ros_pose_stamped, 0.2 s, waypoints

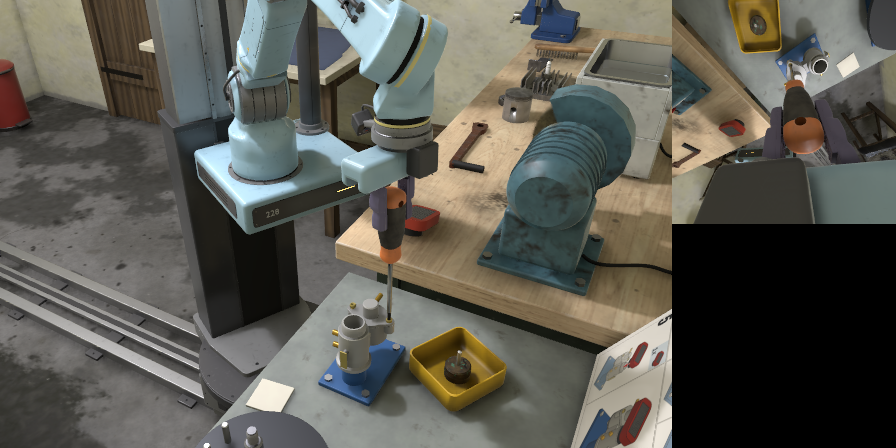R 671 -88 257, 8 -2 -100, 16 -99 3, 31. Base. Camera 1163 -471 652, -72 42 -56, 52 85 -2
pose: {position: {x: 0.6711, y: -0.0879, z: 0.2566}, orientation: {x: 0.996, y: 0.078, z: 0.039, w: 0.011}}
gripper: {position: 0.0313}
base: {forward: 0.0000, left: 0.0000, turn_left: 0.000}

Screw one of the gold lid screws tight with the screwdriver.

pose: {position: {x: 0.6783, y: -0.0888, z: 0.2526}, orientation: {x: 0.987, y: -0.156, z: 0.031, w: 0.018}}
gripper: {position: 0.0003}
